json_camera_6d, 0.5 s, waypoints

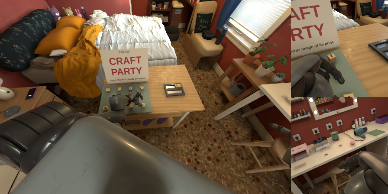R 534 140 349, 39 -20 90, 83 50 -25, 96, tips 17 -13 122, 29 106 123, 6 107 125, -18 107 121. L -33 33 672, 51 50 70, 6 79 -60, 21, tips 17 -20 124, 26 -72 125, 6 -43 75, -13 -40 66. Base. Head 27 58. Camera 1449, 0 -54 -84
{"right": {"position": [0.534, 0.140, 0.349], "rotation": [0.397, -0.845, -0.358, 0.833, 0.496, -0.246], "gripper": 0.096, "thumb": [0.017, -0.013, 0.122], "index": [0.029, 0.106, 0.123], "middle": [0.006, 0.107, 0.125], "ring": [-0.018, 0.107, 0.121]}, "left": {"position": [-0.033, 0.033, 0.672], "rotation": [0.860, -0.349, -0.372, 0.061, 0.794, -0.604], "gripper": 0.021, "thumb": [0.017, -0.020, 0.124], "index": [0.026, -0.072, 0.125], "middle": [0.006, -0.043, 0.075], "ring": [-0.013, -0.040, 0.066]}, "base": [0.000, 0.000, 0.000], "head": [0.480, 1.004]}

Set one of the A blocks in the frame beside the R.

{"right": {"position": [0.534, 0.139, 0.350], "rotation": [0.398, -0.845, -0.357, 0.832, 0.496, -0.246], "gripper": 0.096, "thumb": [0.017, -0.013, 0.122], "index": [0.029, 0.106, 0.124], "middle": [0.006, 0.107, 0.125], "ring": [-0.018, 0.107, 0.121]}, "left": {"position": [-0.038, 0.042, 0.679], "rotation": [0.861, -0.342, -0.376, 0.052, 0.795, -0.604], "gripper": 0.021, "thumb": [0.017, -0.021, 0.124], "index": [0.026, -0.072, 0.125], "middle": [0.006, -0.043, 0.075], "ring": [-0.013, -0.041, 0.066]}, "base": [0.000, 0.000, 0.000], "head": [0.479, 1.004]}
